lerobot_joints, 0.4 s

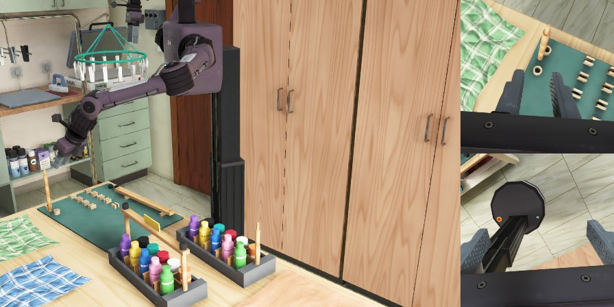R joints 46 142 13 140 -82 74 133, 223 -283 565, 12 6 -99, 2 -100 -6, 110. L joints 79 60 -97 90 -39 4 -105, 603 237 220, 42 -41 -81, -70 -72 0, 29. Torso joints 925. Base. Camera 636 1920 827, -35 -87 -34, -93 37 0
{"right_j1.pos": 46.4, "right_j2.pos": 142.0, "right_j3.pos": 12.6, "right_j4.pos": 140.2, "right_j5.pos": -81.8, "right_j6.pos": 73.6, "right_j7.pos": 132.9, "right_grip.pos": 100, "left_j1.pos": 79.0, "left_j2.pos": 60.1, "left_j3.pos": -96.5, "left_j4.pos": 90.4, "left_j5.pos": -38.7, "left_j6.pos": 3.9, "left_j7.pos": -104.9, "left_grip.pos": 27, "t1.pos": 924.6, "forward.pos": 0.0, "left.pos": 0.0, "turn_left.pos": 0.0}

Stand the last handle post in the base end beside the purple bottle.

{"right_j1.pos": 46.6, "right_j2.pos": 142.1, "right_j3.pos": 12.6, "right_j4.pos": 140.2, "right_j5.pos": -81.9, "right_j6.pos": 73.8, "right_j7.pos": 132.8, "right_grip.pos": 100, "left_j1.pos": 79.9, "left_j2.pos": 43.3, "left_j3.pos": -97.4, "left_j4.pos": 72.1, "left_j5.pos": -40.0, "left_j6.pos": 14.1, "left_j7.pos": -114.0, "left_grip.pos": 27, "t1.pos": 924.7, "forward.pos": 0.0, "left.pos": 0.1, "turn_left.pos": 0.0}
